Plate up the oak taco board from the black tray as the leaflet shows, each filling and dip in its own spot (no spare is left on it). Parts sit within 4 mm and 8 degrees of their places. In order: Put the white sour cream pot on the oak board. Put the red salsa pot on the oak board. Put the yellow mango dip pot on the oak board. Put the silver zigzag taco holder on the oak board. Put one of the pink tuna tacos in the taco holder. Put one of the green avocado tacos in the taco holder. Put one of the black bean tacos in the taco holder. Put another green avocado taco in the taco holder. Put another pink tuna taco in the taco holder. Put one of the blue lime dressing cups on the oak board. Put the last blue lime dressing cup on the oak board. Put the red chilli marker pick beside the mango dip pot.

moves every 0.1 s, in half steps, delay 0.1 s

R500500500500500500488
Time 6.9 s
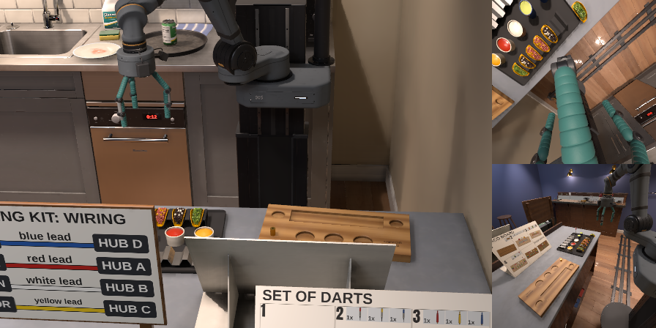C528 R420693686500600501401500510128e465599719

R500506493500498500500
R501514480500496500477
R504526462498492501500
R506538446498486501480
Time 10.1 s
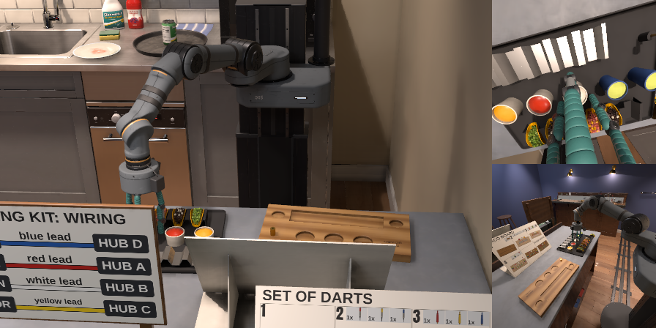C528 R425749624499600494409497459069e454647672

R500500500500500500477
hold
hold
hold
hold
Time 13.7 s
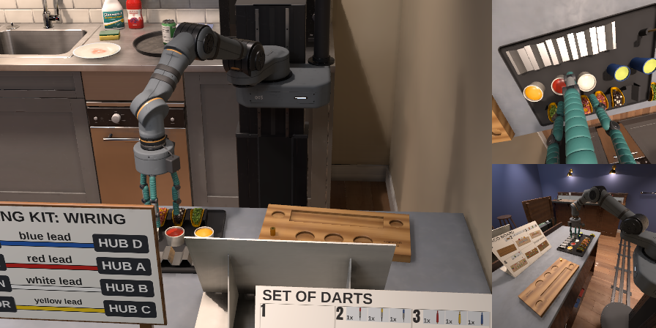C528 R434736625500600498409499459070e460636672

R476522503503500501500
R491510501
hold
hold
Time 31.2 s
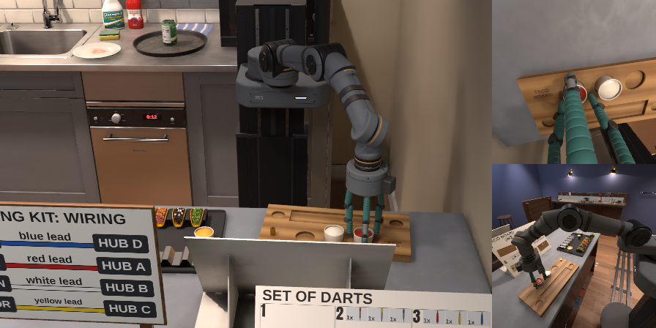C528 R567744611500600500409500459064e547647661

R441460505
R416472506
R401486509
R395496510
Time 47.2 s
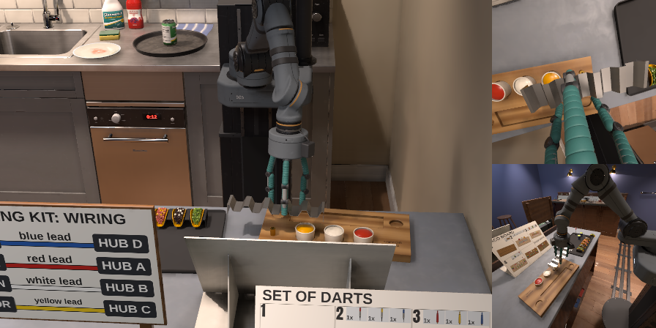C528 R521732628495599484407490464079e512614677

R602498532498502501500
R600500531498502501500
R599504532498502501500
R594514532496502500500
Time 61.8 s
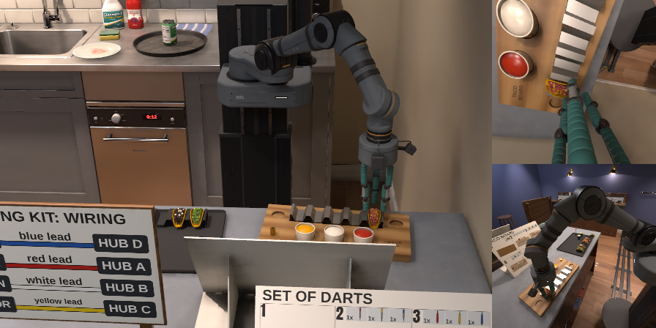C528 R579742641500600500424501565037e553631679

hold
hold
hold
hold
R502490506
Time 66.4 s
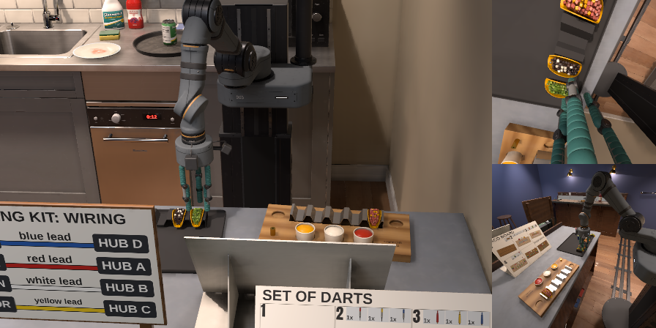C528 R459745653500600500417500556043e468618677

hold
hold
hold
hold
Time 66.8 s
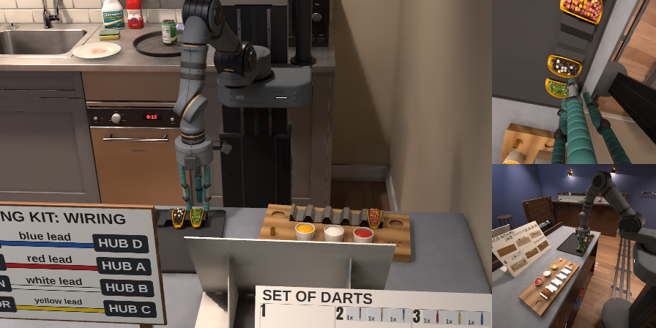C528 R459745653500600500417500556039e468618677

hold
hold
R500502500500500500497
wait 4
R501484502
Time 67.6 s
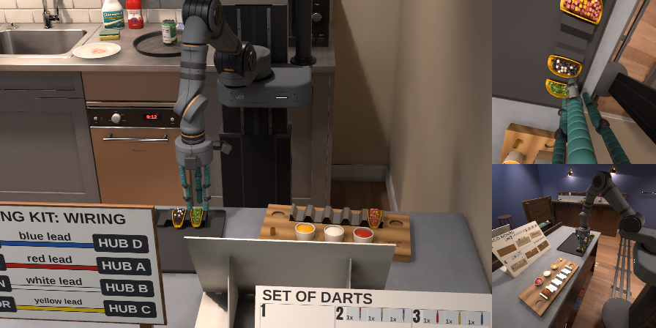C528 R459745653500600500417500556037e468618677

R506466501
R525454498
R552450495500502500500
R579460494
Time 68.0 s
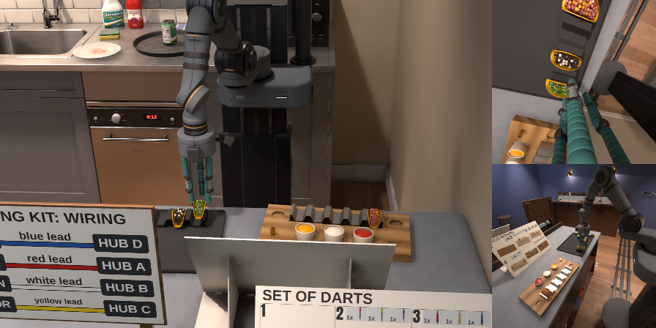C528 R462737652500600500417500556037e471614681

R598476494500502500500
R606486491500504500500
R606492491502504499500
R606494491502504499500
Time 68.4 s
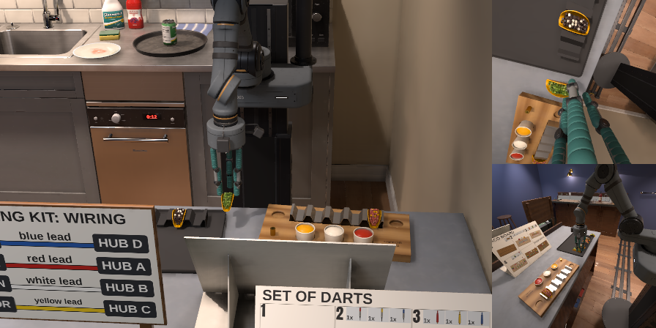C528 R483732650500600499419500559037e486609683

R606494491
R606494491499502498500
R606494491499504498500
R606494491500504500500
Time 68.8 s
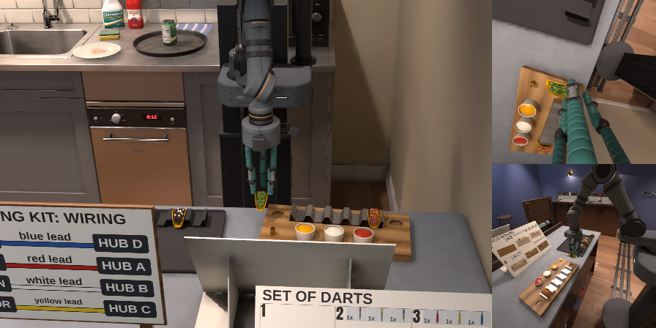C528 R506731648500600500420500561037e502609683

R606494491500504500500
R607494493
R606494491501504497500
R606494491
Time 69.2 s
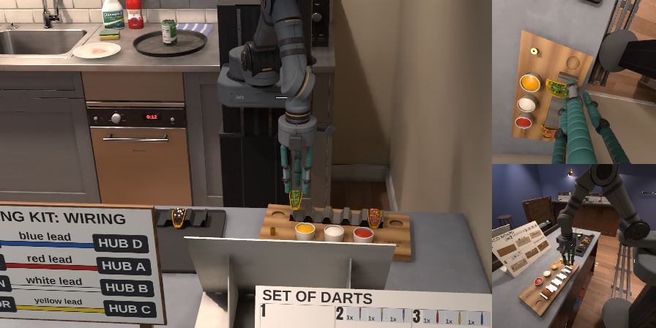C528 R530730646499600500422500563037e518610683

R606494491499504498500
R606496491
R604500492500502500500
R593510493499502498500
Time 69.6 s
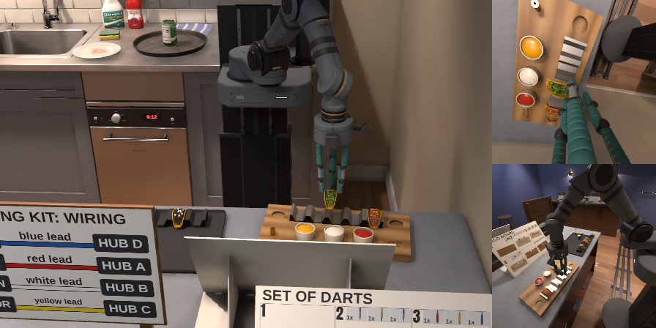C528 R553729644500600500424500565037e532614683

R577520494499504498500
R547526496
R522526498
R507514496
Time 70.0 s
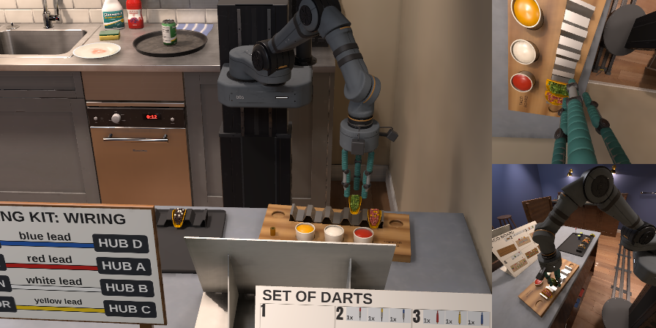C528 R567733643499600500425499567037e543621682

R502504499
hold
hold
R497510499499498498500
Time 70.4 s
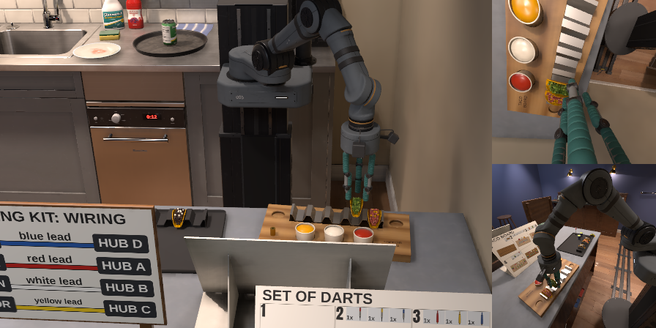C528 R568734643500600500425500567037e544622681

R496522498
R497526499
R500524500
R500522500
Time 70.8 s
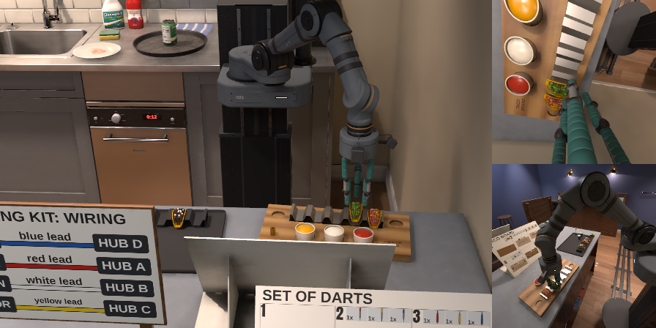C528 R567739643501600500425501566037e544624680

R500518500
R498512501
hold
hold
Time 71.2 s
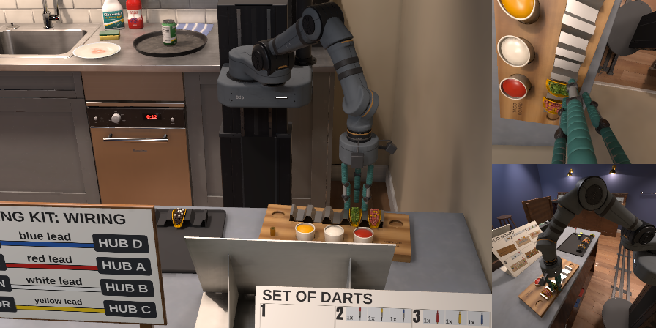C528 R567742643501600500425501566037e545626679

R500500500500500500506
hold
hold
hold
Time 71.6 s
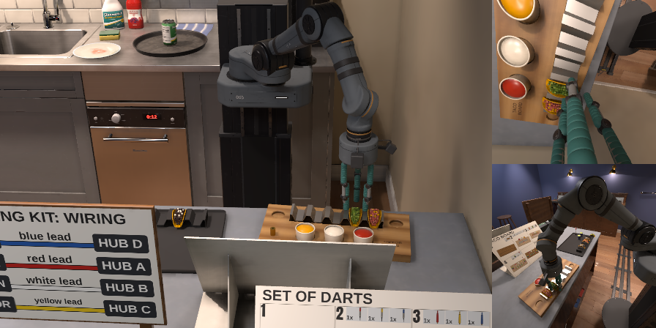C528 R567742643501600500425501566043e545626679

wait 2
R502490506
R500478512
R489466512
R469464511500498500500
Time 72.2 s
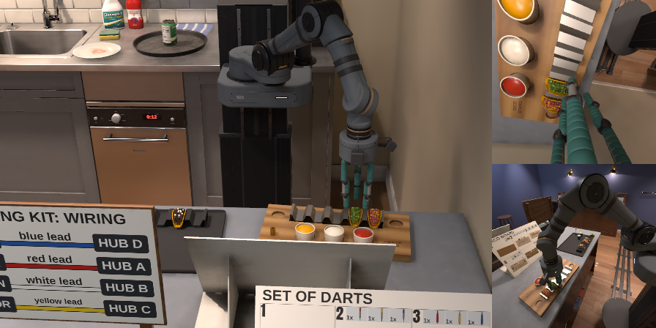C528 R567740644501600500425501566043e545624680

R435476506
R406490506500498500500
R393498507500496500500
R392502510
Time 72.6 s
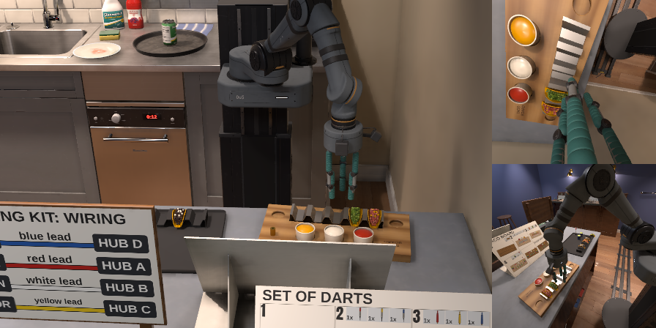C528 R554735646501600499424502565043e536617682

R393502512503498501500
R392502510501496502500
R391502508501496502500
R392504510501498502500
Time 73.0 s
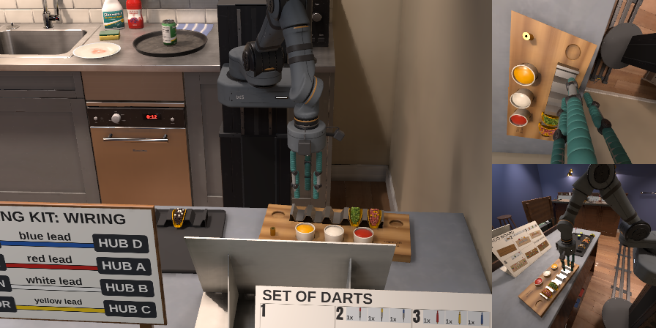C528 R531735648501600499422502563043e520612681

R394504509501498502500
R394502509501496502500
R391502508
R392502510501498502500
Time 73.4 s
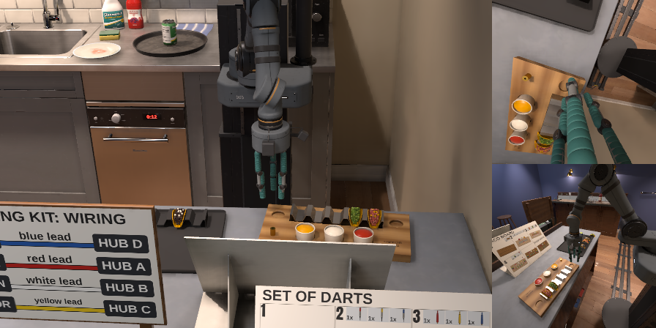C528 R507735650501600499420501561043e504610681

R392502510501496502500
R392502510
R392504510501498502500
R392502510499496503500
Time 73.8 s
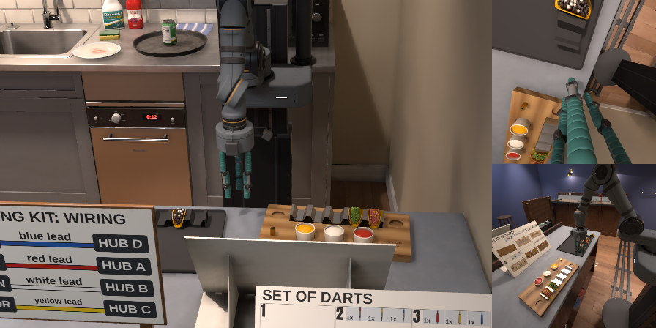C528 R484736653501600500419501559043e487610681

R394502509
R396504508500498500500
R403506508500498500500
R416508506
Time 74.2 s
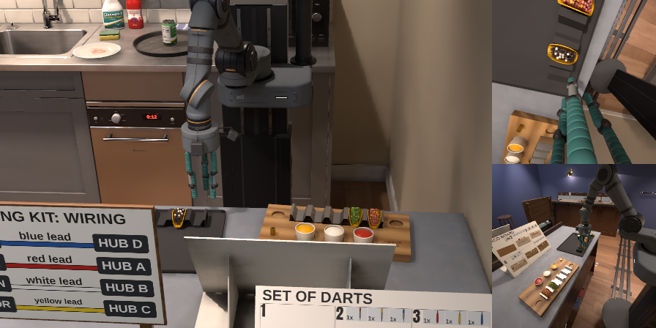C528 R461737655501600500418501557043e470612683

R441510505499498503500
R466512503
R486508500
R496504500
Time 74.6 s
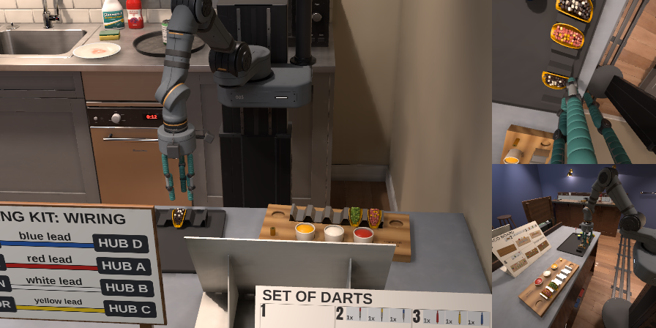C528 R447739656500600500417500556043e460614684

hold
hold
hold
hold
R502510499
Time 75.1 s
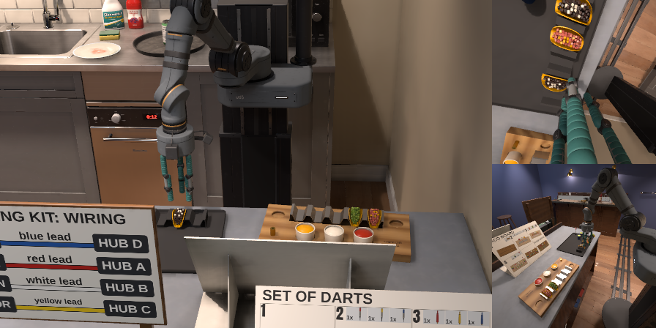C528 R446739656500600500417500556043e460615684

R501522497
R499528491
R500524486
R500514486
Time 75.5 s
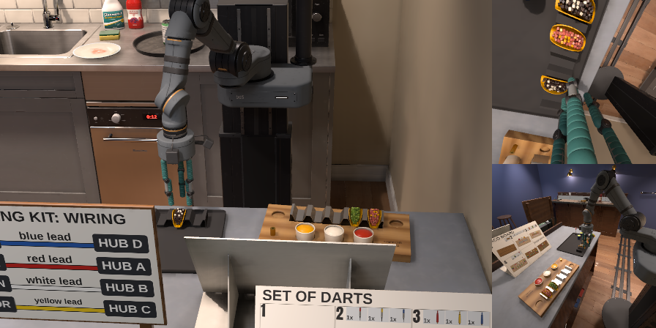C528 R446743656500600500417500556043e459617681

R500506486
hold
hold
hold
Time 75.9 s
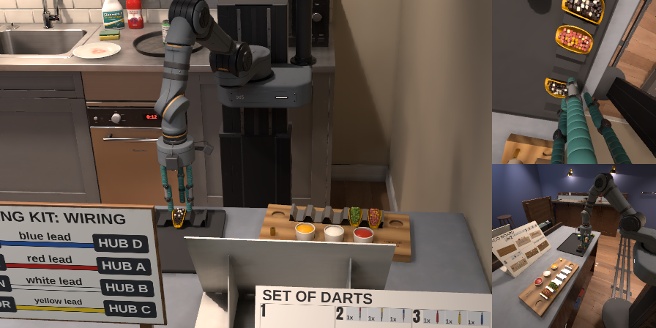C528 R446745653500600500417500556043e459620679

R500500500500500500492
hold
hold
hold
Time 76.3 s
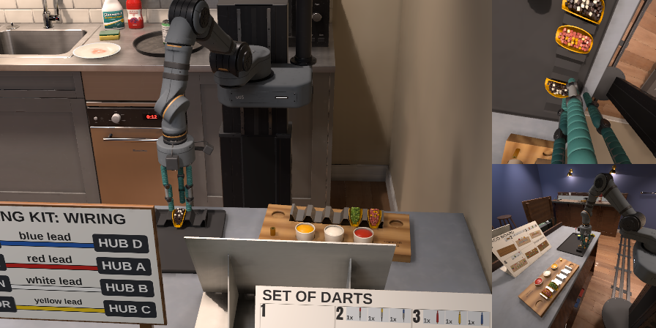C528 R446745653500600500417500556039e459620679

hold
hold
R500500500500500500497
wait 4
R500484500
R504466500
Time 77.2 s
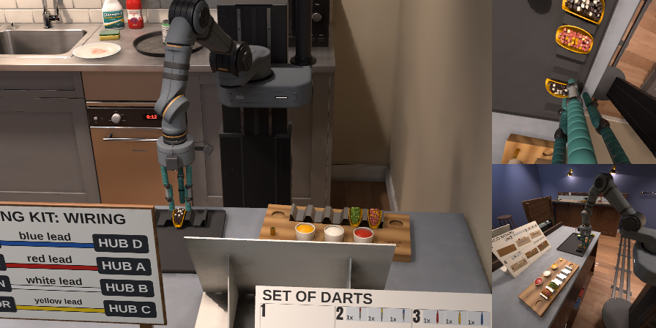C528 R446745653500600500417500556037e459620679

R525454498
R551450498500502500500
R578460495
R598476494502504499500
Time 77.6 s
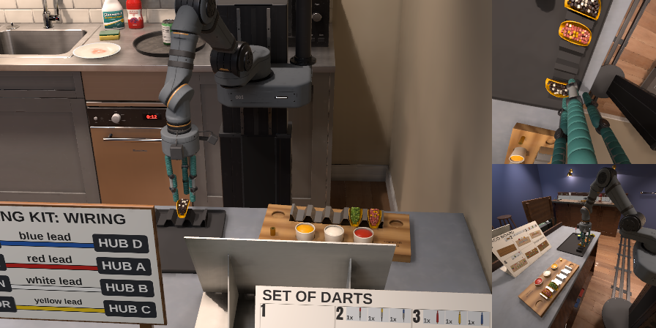C528 R452736652500600499417500556037e465613683

R606488494
R606494494502502499500
R606496494500502500500
R606496494500504500500
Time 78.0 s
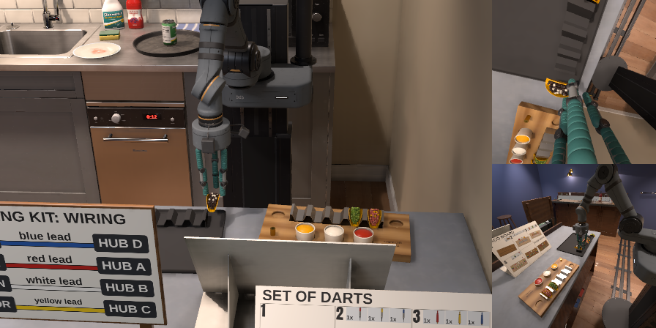C528 R474733651500600500419500558037e481609683

R606496494
R606496494501502497500
R606496494499504498500
R606496494
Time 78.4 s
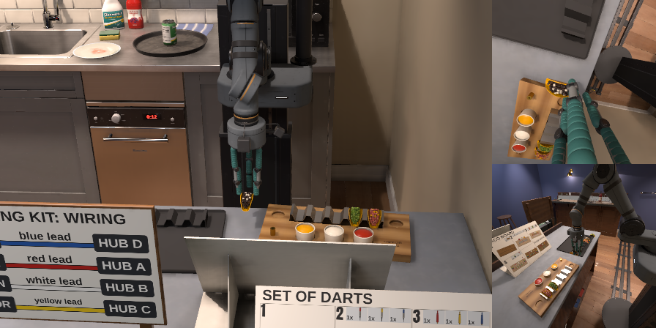C528 R497732649500600500420500560037e497609683

R606494494500502500500
R606494494502502499500
R606496494501502497500
R606496494499504498500
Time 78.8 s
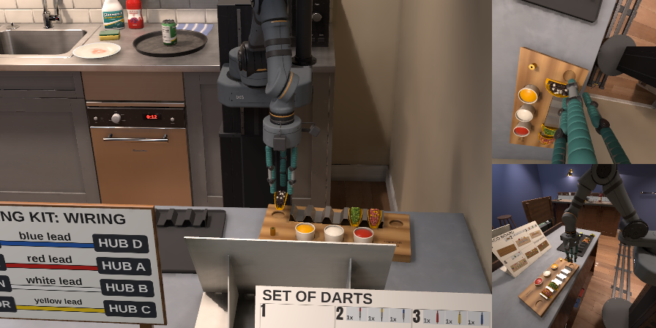C528 R520730648499600500421499562037e513610683

R606496494
R603500493500502500500
R592508495
R578514495499502498500
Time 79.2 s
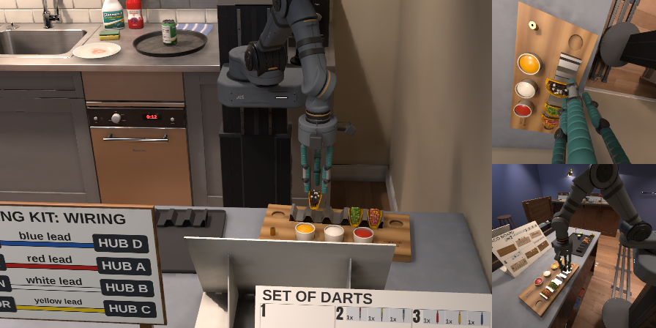C528 R543730646499600500423499564037e528613683

R552520495
R527520497499502498500
R509514499
hold
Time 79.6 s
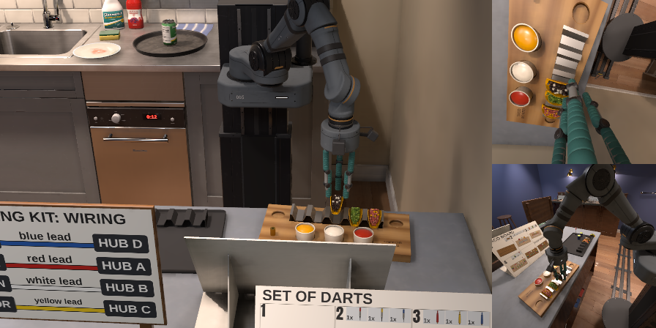C528 R555734645499600500424499565037e536617682

hold
hold
R499510498499498498500
R497522499499496498500
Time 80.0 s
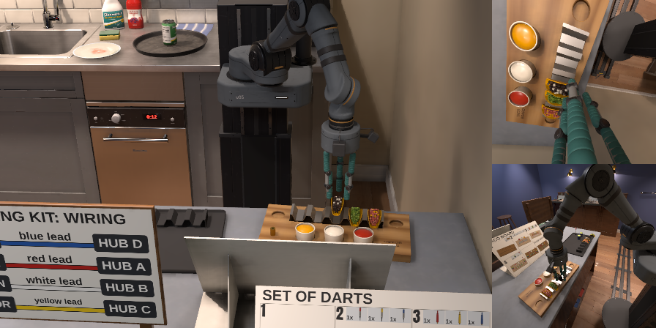C528 R555735645500600500424500565037e537617682

R497526499
R499522498
R500520500
R500518500
